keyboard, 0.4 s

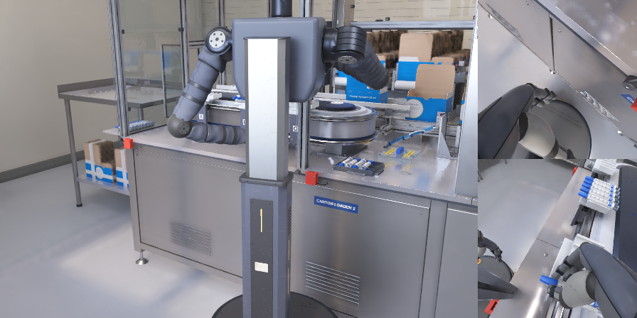R 297 352 2082, -1 91 -41, -80 24 56, 0, tips 15 36 124, 16 58 125, 7 44 68, -9 40 60, -20 40 54. L 134 651 1860, 61 72 -32, 37 -62 -69, 96, tips 15 12 123, 21 -106 124, 4 -106 125, -13 -107 122, -28 -104 102. Base. Camera 1416, 0 28 96, 100 2 0

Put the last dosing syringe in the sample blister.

R> d21 r46 s12 x1 middle 0 0 -3 ring 0 1 -1 little -1 0 -2
